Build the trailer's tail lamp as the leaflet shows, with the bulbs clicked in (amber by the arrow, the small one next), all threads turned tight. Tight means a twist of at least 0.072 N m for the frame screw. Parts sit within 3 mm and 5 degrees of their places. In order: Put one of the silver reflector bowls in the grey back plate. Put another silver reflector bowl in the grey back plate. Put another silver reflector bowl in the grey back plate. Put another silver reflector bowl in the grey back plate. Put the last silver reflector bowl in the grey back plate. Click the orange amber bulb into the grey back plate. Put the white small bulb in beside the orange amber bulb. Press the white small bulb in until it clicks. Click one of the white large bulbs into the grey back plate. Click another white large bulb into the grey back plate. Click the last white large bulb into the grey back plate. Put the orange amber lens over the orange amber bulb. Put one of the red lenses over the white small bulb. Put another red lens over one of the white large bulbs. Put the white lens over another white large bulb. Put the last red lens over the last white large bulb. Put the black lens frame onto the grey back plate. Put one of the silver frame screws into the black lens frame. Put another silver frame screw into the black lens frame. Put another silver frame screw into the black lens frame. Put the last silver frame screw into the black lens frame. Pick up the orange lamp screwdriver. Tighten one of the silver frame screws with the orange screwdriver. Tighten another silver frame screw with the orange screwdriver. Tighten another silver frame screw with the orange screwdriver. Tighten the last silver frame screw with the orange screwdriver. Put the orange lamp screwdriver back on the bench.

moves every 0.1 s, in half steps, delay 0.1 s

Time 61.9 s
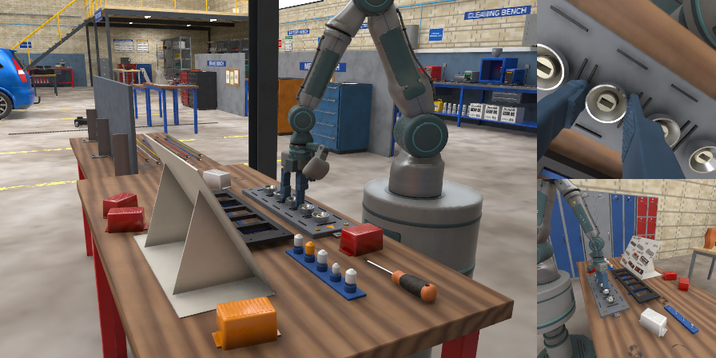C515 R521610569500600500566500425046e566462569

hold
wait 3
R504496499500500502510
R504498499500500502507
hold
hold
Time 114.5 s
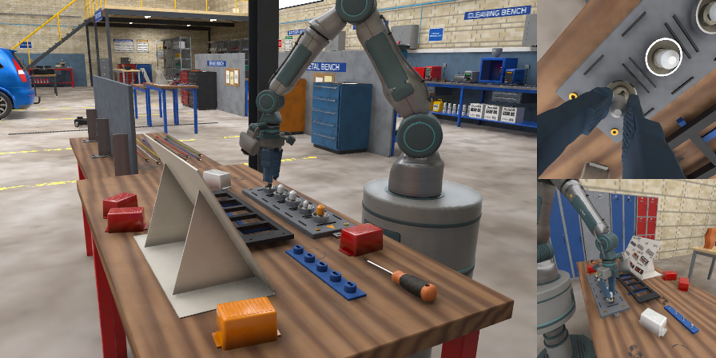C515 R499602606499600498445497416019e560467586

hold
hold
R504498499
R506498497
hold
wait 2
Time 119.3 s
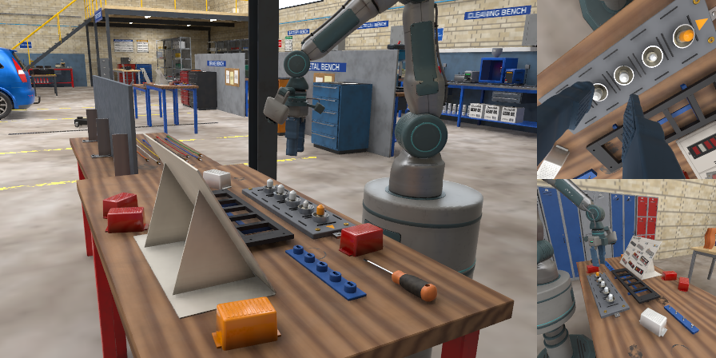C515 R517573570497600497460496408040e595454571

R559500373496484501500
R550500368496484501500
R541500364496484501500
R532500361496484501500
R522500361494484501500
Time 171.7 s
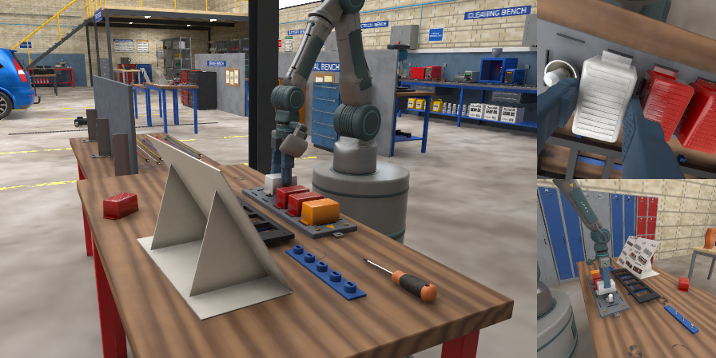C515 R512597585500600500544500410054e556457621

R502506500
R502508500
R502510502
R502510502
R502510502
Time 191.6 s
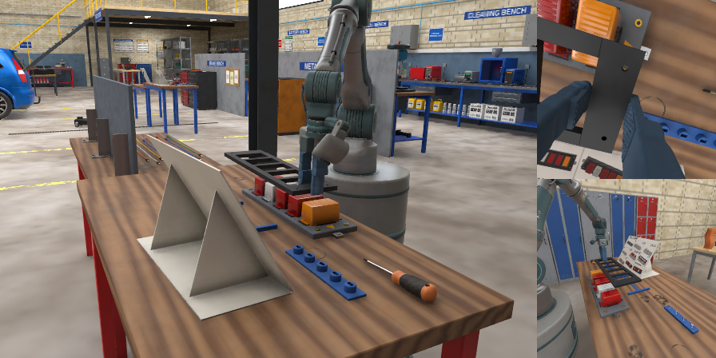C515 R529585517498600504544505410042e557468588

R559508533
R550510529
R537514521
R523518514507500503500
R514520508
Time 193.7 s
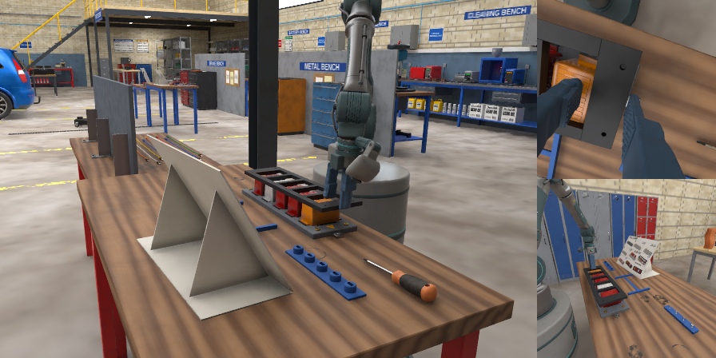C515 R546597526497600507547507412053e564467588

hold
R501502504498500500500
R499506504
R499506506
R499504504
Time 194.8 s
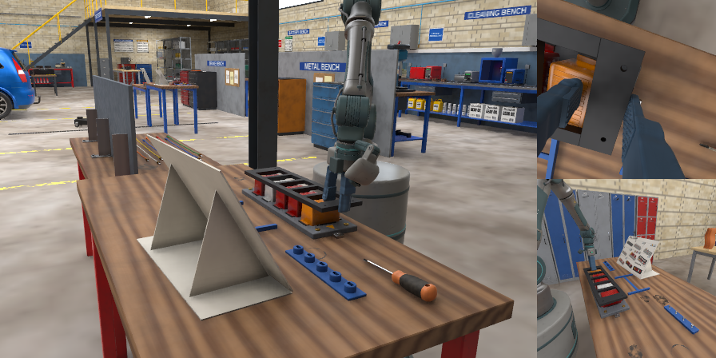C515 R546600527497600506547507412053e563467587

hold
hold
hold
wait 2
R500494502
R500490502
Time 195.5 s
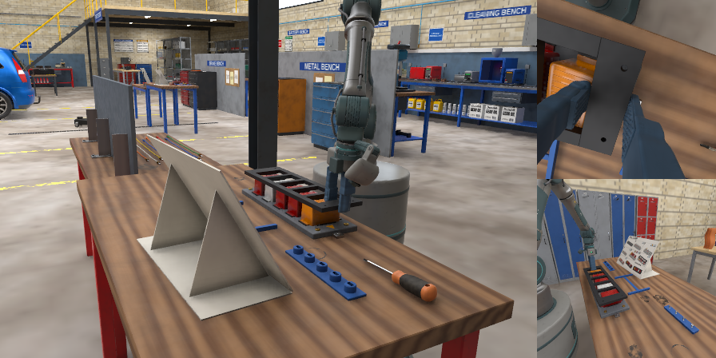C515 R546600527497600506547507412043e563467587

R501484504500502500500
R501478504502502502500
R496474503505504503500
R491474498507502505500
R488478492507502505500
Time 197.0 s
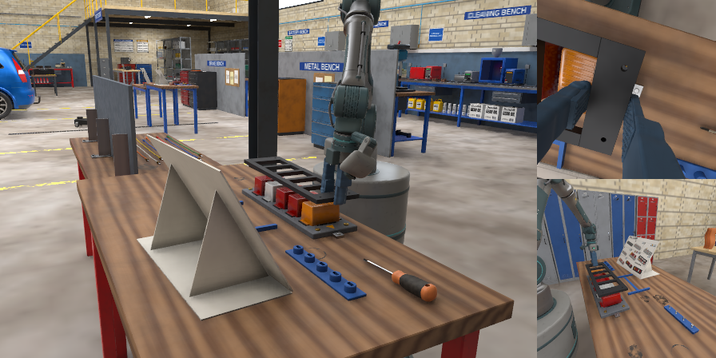C515 R542594523495599509544510411043e563467588

R497496507505500503500
R495498507502500502500
R496500509500500500500
R497504507
R499510504502500502500
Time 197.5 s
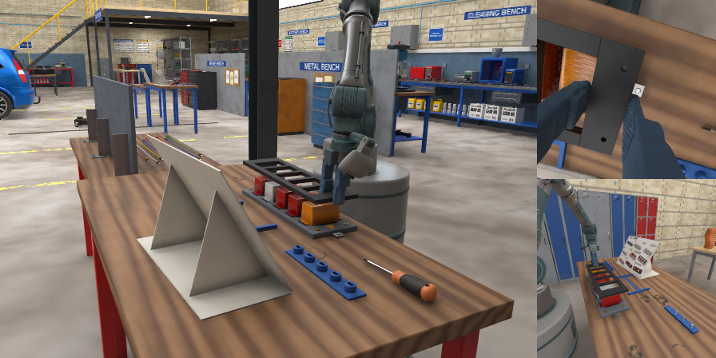C515 R541594524495600507544509410043e563467588

R501512504
R501510504502500502500
R501506504
R501506504502500502500
R501502504
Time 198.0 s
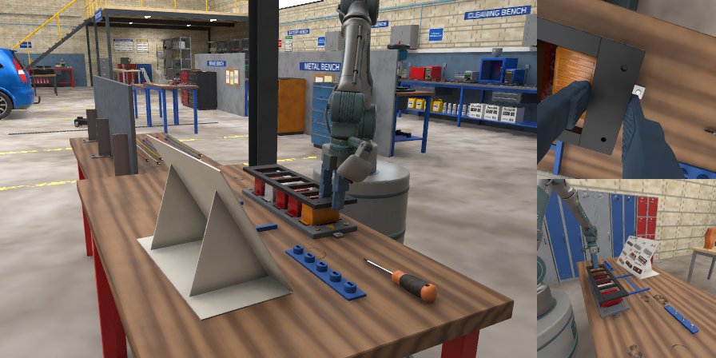C515 R541598524496600506544507410043e562468587

R501500504500500500500
R500496502500500500500
R499494504498500498500
R499492506500500498500
R499492506498500498500
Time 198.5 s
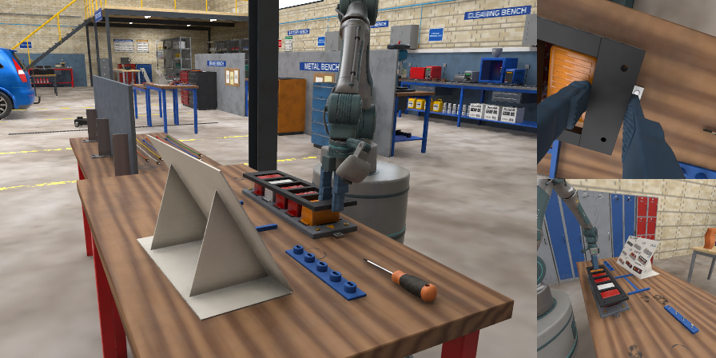C515 R541598524498600502544503410043e561467588

R501492504500500500500
R501492504500500500500
R501494504500500500500
R499494506498500498500
hold
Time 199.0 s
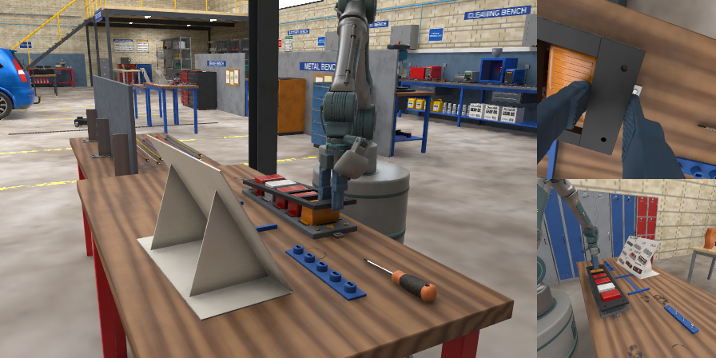C515 R541598524501600496544496410043e561466591

R499492506502500500500
R500494508502500502500
hold
hold
hold
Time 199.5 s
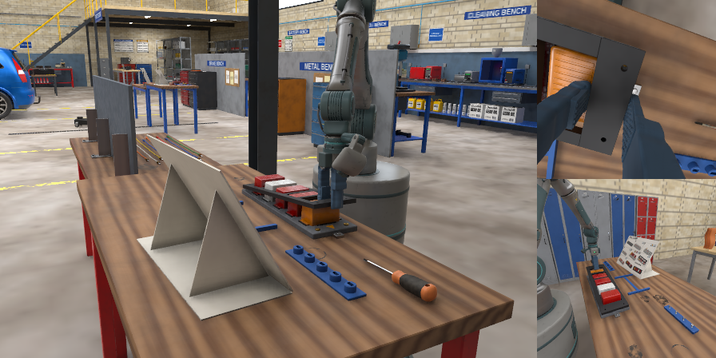C515 R541597525502600494544494410043e561465592

R499498506498500498540
R499498506498500498540
R499498506500500500540
R499498506502500502537
hold
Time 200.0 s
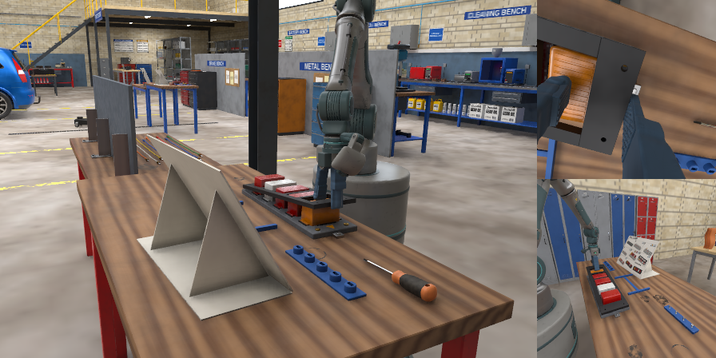C515 R541597525503600492544492411077e560465593

hold
hold
R499498506507500503500
R499498506516500507500
R499498506525500512500
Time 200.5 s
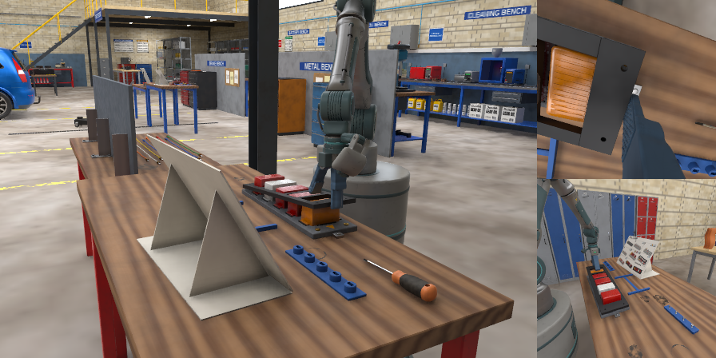C515 R541597525502600495544495410090e561465592

R500500508532500516500
R500500508534500518500
R499500506536500518500
R497500507534500518500
R499502506532500518500
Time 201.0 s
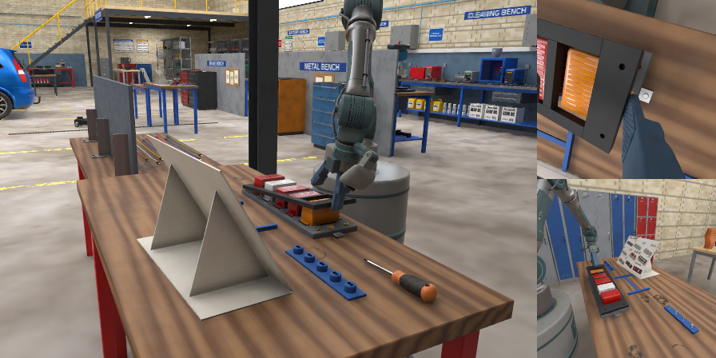C515 R541597525487596526542529414090e563473579

R499506506530500517500
R501510506527500515500
R501516504525500514500
R500522502520500510500
R502526500514500508500
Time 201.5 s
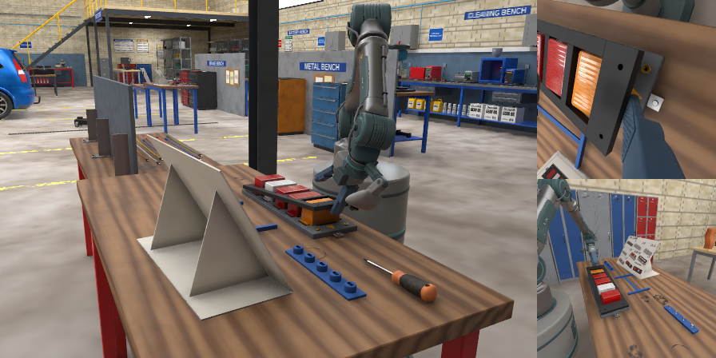C515 R541601525476585547537553424090e566483566

R502528500509500506500
R502526502505500503500
R502524500
R502520502
R502516502
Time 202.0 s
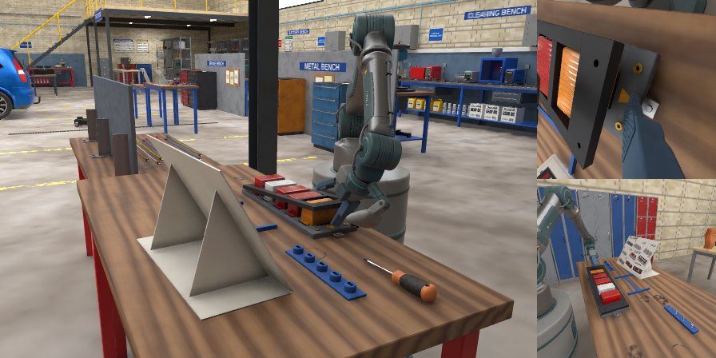C515 R541607525474582551536557426090e566489561

R500512502
R500508502
R500502500
R502502500
R504502497
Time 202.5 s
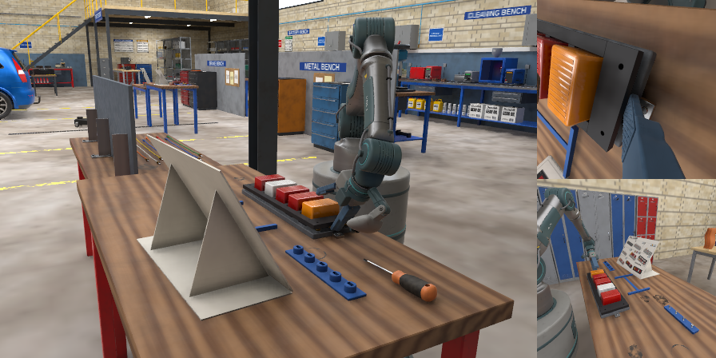C515 R541610524474582551536557426090e566491559

R505500495
R505490493
R507482493
R505472493
R504468497
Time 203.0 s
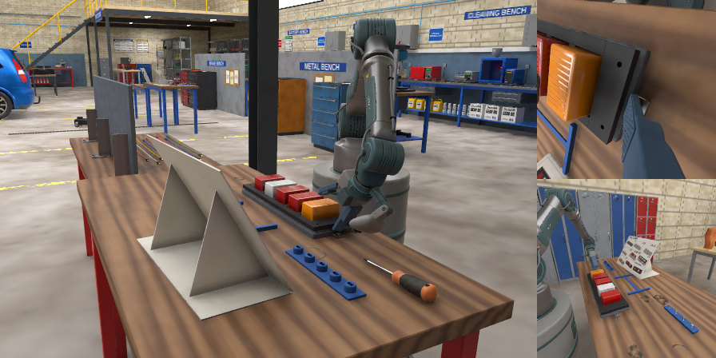C515 R542609522474582551536557426090e567491559

R502468500
R500476502
R501486504
hold
R500496502
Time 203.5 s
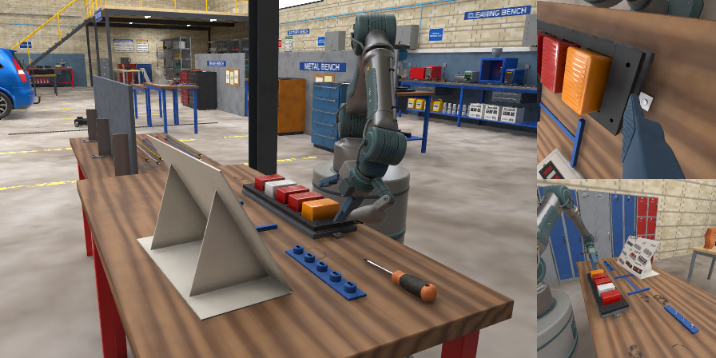C515 R542603522474582551536557426090e567488561

R500496502
hold
R496498513
R486496531
R482502542
R484510536
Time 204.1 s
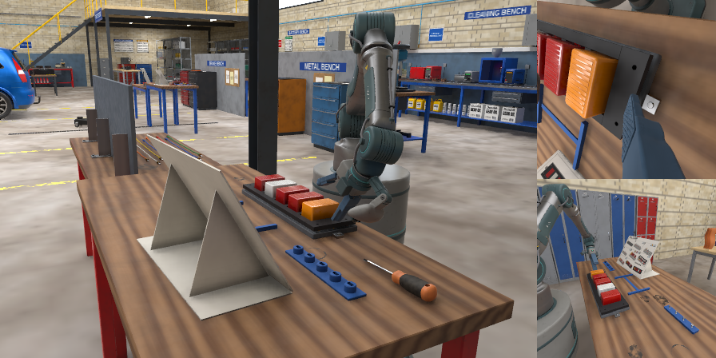C515 R541603525474582551536557426090e567487562

R494516520
R498514509
R501506504
R503504504
R502504502
R504504499
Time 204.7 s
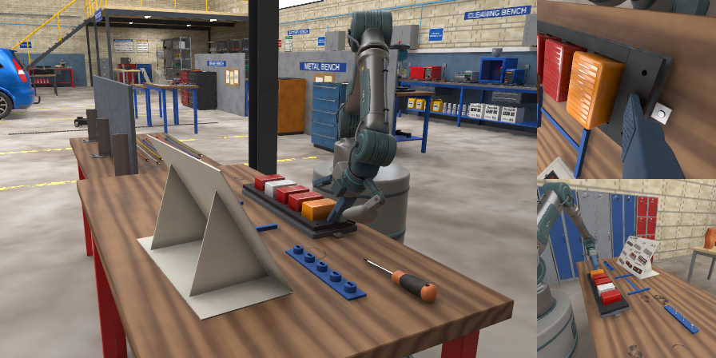C515 R539606529474582551536557426090e565486563

hold
hold
R502502500
R502498498
R502490498
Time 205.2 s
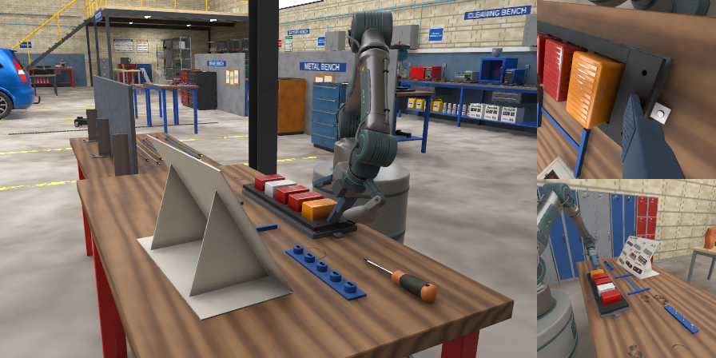C515 R539606528474582551536557426090e566487563

R502478500
R501476504
R501484504
hold
hold
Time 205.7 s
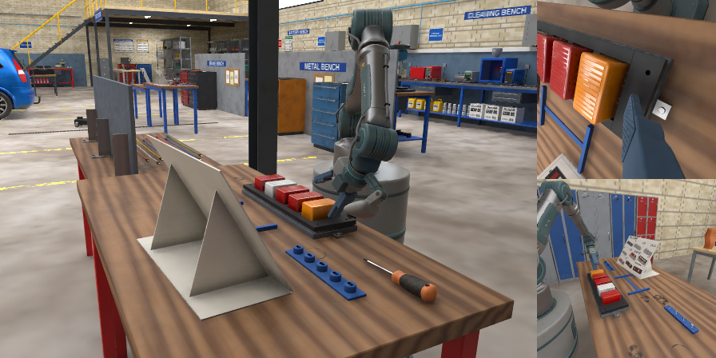C515 R539602528474582551536557426090e566485564

hold
R501470504502498500460
R496446509504498497460
R465442531508494490460
R429458563513490485500
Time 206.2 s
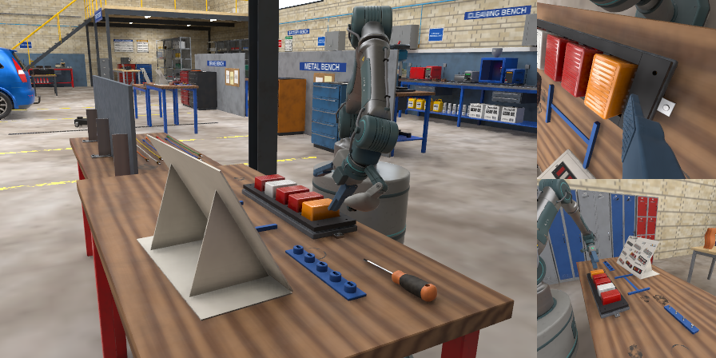C515 R537595530475582552539558428071e565481568

R402476584517486481460
R395486591520484478468
R393492592522482475500
R393494592524482475500
R394496594523482473500
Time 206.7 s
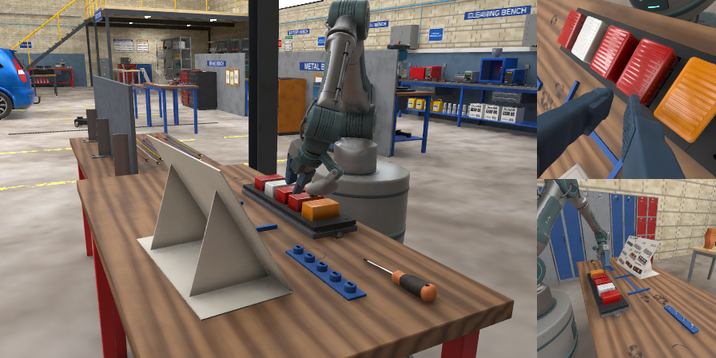C515 R514592549483577561558558443018e553478575

R394496594523480471500
R392496594523480469500
R392496592522480467500
R392496594524482465500
R393496592524482465500
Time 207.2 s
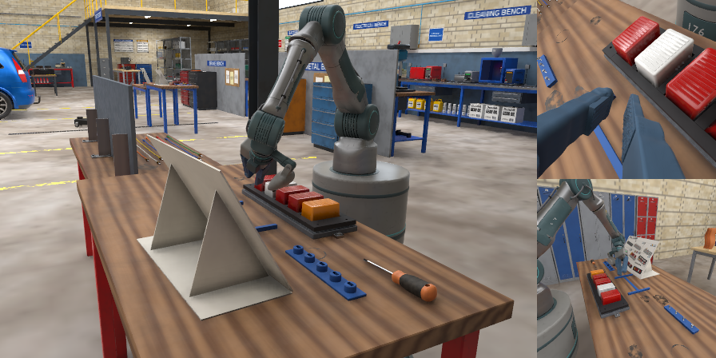C515 R487591572493568573581547464018e535481580

R394496594522482465500
R394496594520482466500
R392496594520484466500
R392496592520486466500
R392496592518488466500
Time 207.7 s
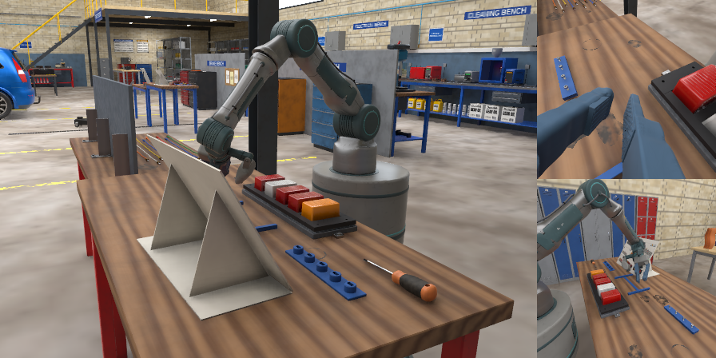C515 R461590595502556583596523482018e516490586

R393498592516488468500
R397502589515488471500
R402508582514490475500
R421520566510492480500
R444534547509494484500
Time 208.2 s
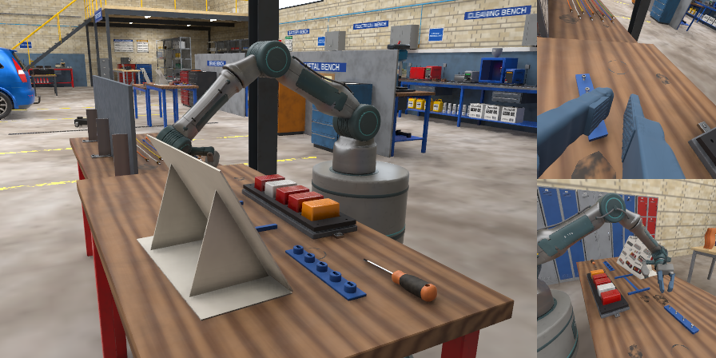C515 R435591616509544589600498491018e498504594

R472542524506494491500
R489540508505496495500
R502524500
R504508499500498500500
R502498500
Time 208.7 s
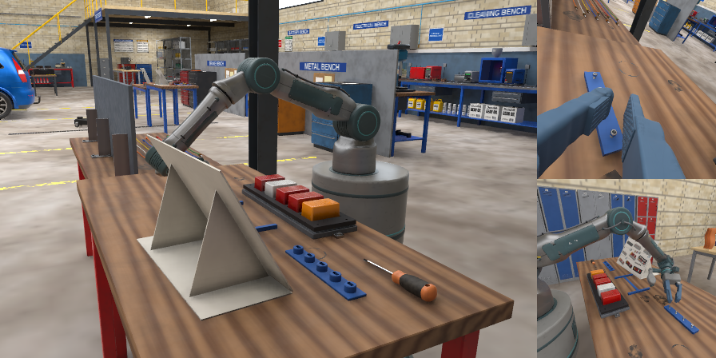C515 R429600621510540591599491493018e491516595

hold
hold
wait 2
R504496497
hold
hold
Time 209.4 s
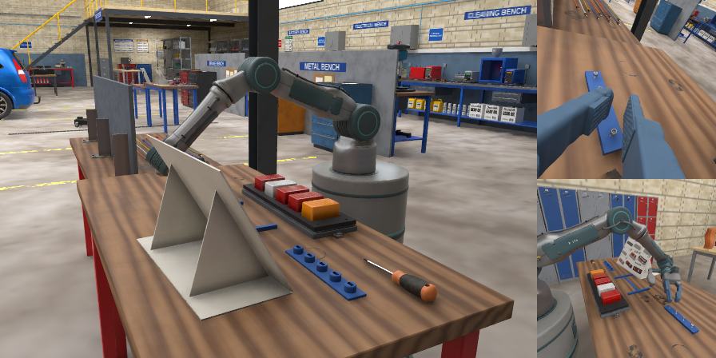C515 R429600621509541591599491494018e491516595

hold
R507510505
R511524506
R511534506
R507532503
R502526502
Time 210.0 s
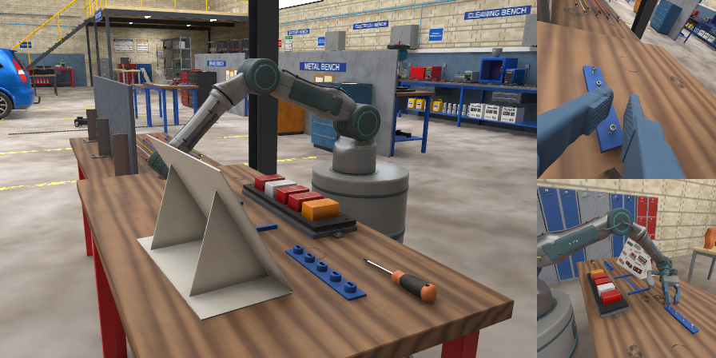C515 R431604621509540591599491494018e491517595

R498516500
hold
R502500502
hold
hold
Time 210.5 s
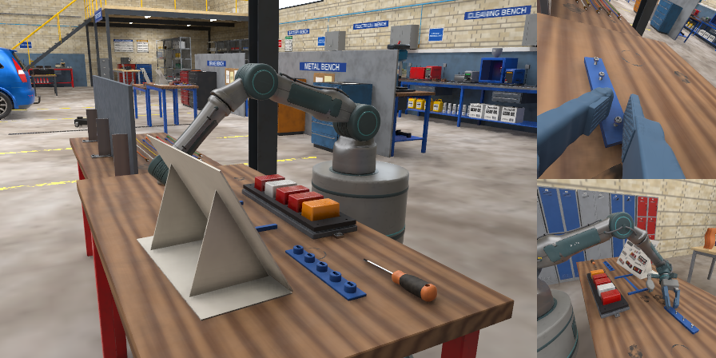C515 R430608622509540591599491494018e490520594

R502498500
R502498500500500500489
hold
hold
hold
hold
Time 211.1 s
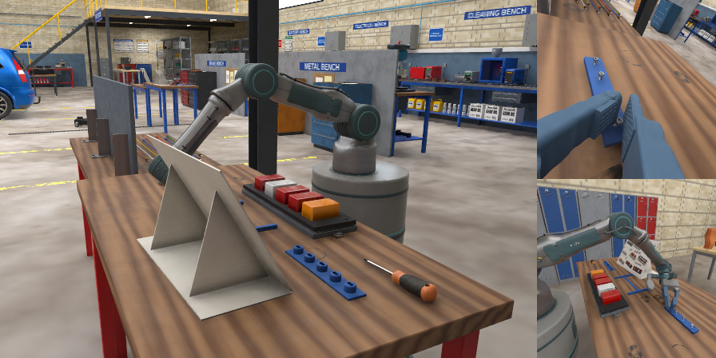C515 R430608622509540591599491494008e490520594

hold
R502484502
R502460502
R502426500
R504396497500500498500
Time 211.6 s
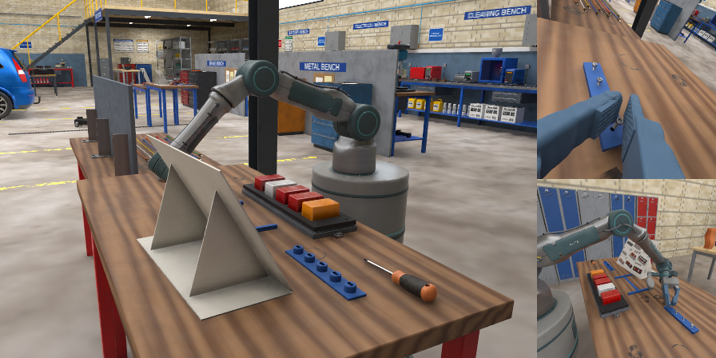C515 R430601622509541591599491494007e491515595

R522384486
R550394464
R580422440502500498500
R598452426501502496500
R609476420501502494500
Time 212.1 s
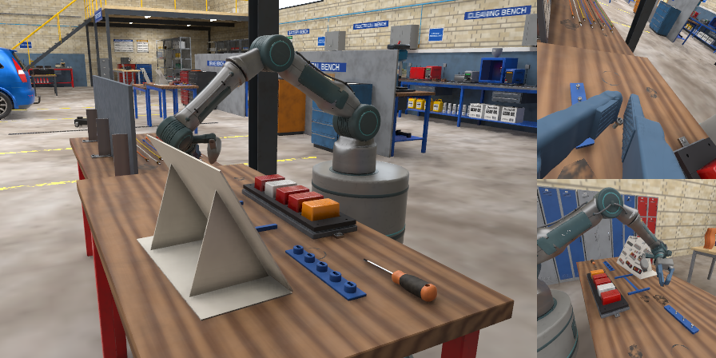C515 R444579611510541591599489494007e504498592

R610488418
R612496417501502496500
R612500417499502496500
R613500419499502494500
R613498419
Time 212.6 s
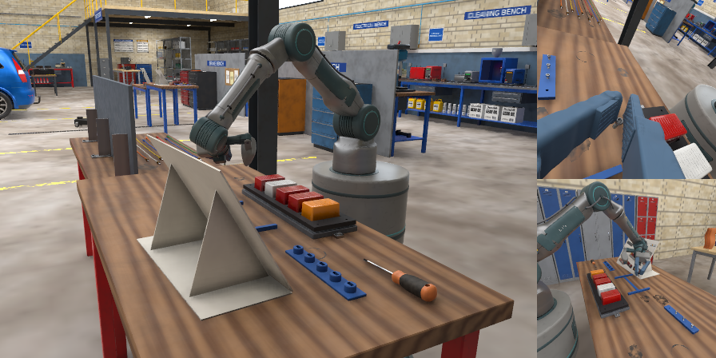C515 R468578592510540591599486495007e515493584

R612500417499504496500
R612500417499504496500
R610502418499502494500
R611504420
R607508422499502496500
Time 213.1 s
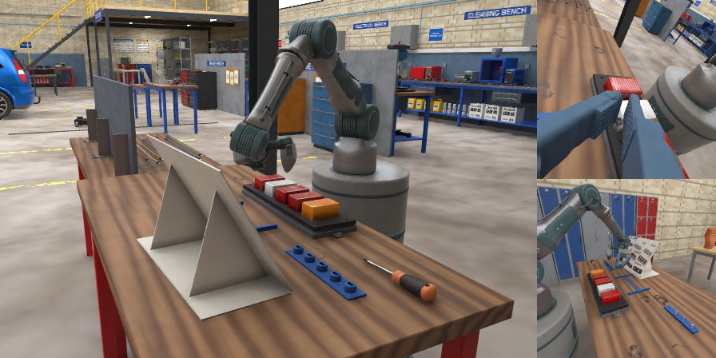C515 R496578571512540591598483495007e529491573

R599514430
R581526444
R558538460500502498500
R534536477
R515520491
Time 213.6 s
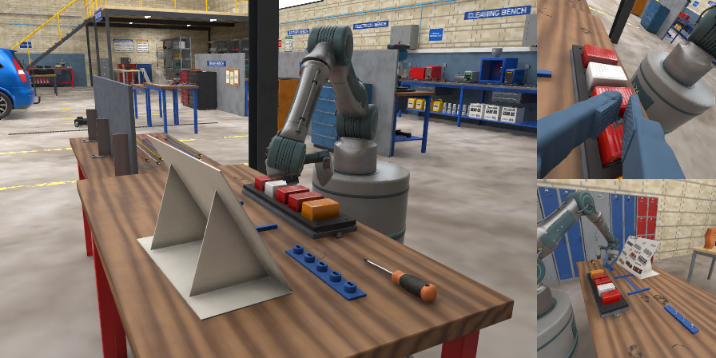C515 R516584556513539591598481495007e539496563

hold
hold
hold
R500498502500502498500
B500504500
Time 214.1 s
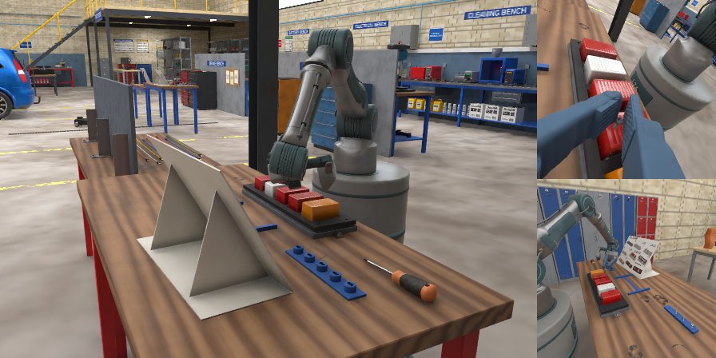C515 R517586555513540591598481494007e539498561

B501516500
B503532500
R506500497 B504546500
B504554500
B504555500
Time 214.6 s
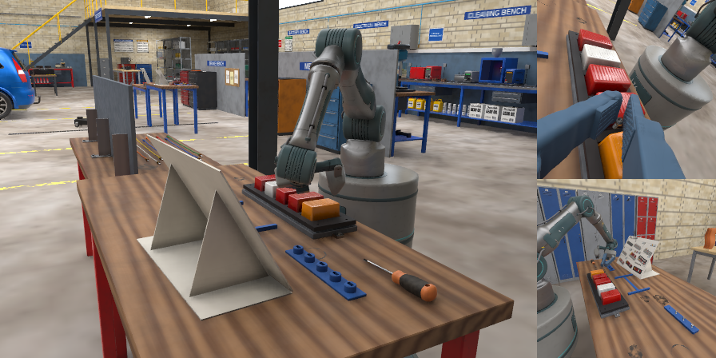C515 R523586543514540591598480493007e544498551

B503548500
B502534500
B501517500
hold
hold
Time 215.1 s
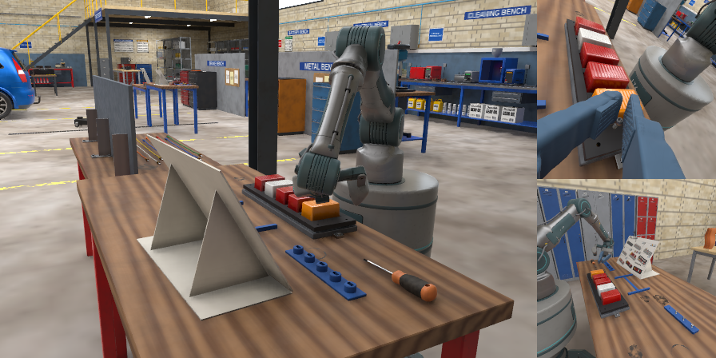C515 R531586527514540591598480493007e553497533

hold
hold
hold
hold
hold
R501514504
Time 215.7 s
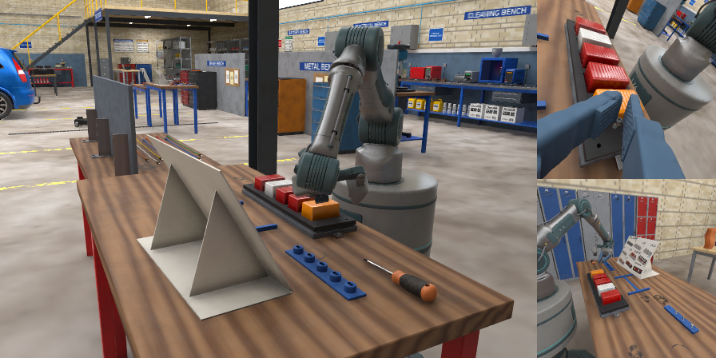C515 R531586527514540591598480493007e553498533

R501532504
R499546504
R499548504
R499540504
R501530504
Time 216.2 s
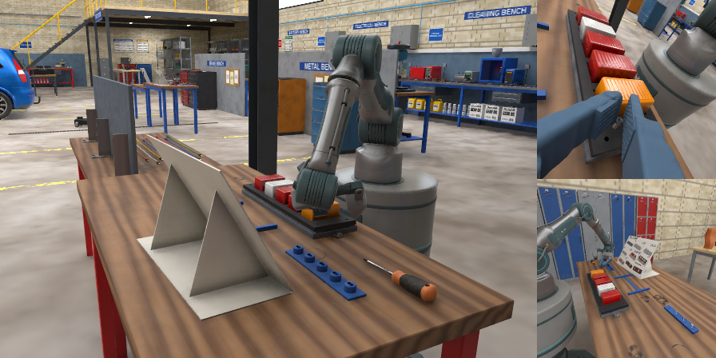C515 R531596528514539591598480493007e551504530

R500514502
hold
R500498502498498500500
hold
hold
